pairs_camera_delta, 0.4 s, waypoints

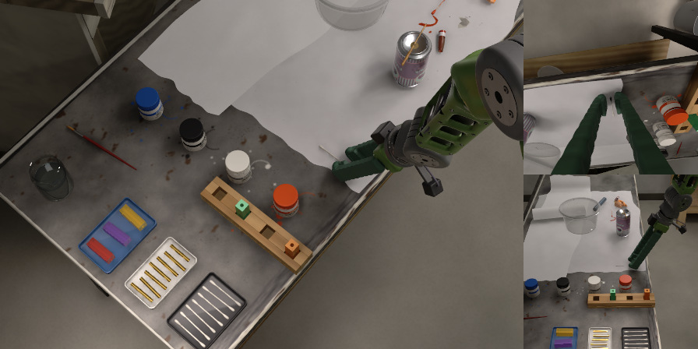R 170 -22 1548, -29 11 95, -66 70 -28, 18. Camera 1433, -5 -41 -91

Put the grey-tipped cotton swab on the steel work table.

position x=-2 y=-12 z=-27 rotation rx=+0.1 ry=+0.1 rz=-0.6 grip=+6
